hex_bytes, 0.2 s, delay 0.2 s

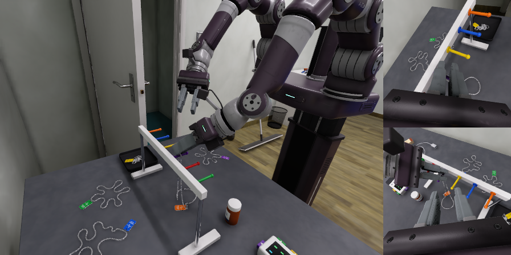R -3 208 550, -18 65 -74, -97 1 25, 30. L -15 285 445, -74 66 16, 51 39 76, 12. Base. Camera 1292, 3 44 90, 100 -6 0

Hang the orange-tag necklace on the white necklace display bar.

800800800800800800AEA800800800800800800EFE800800800
